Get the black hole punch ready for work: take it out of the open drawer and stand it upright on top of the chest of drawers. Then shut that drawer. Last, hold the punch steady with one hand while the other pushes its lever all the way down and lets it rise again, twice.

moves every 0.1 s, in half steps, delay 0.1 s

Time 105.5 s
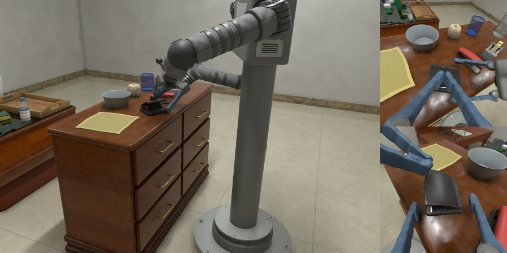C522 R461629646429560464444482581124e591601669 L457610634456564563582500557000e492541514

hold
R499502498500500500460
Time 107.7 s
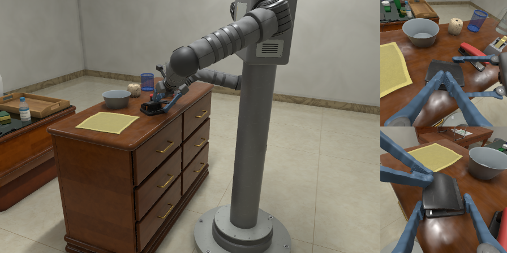C522 R460630645429561464444482581099e589601668 L457618634456564563582500557000e495548515

L499548498
hold
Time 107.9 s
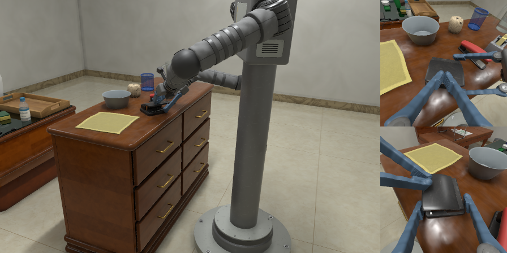C522 R460630645429561464444482581099e589601668 L458621634456564563582500557000e495549515

R498502501 L498502501500500500500
hold
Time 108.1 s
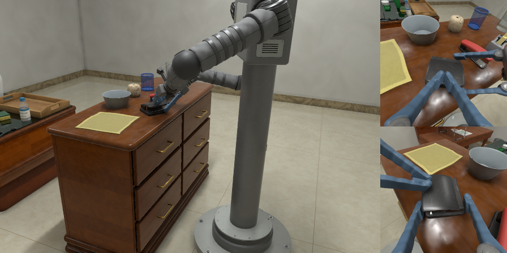C522 R460630645429560464444482581099e589601668 L458621633456563563582500557000e496550515

hold
hold
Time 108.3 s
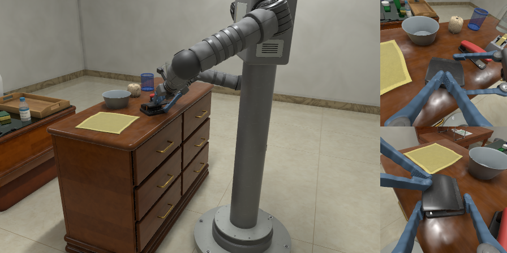C522 R460630645429560464444482581099e589601668 L458620634456563564582500557000e495549515

L501516497
hold
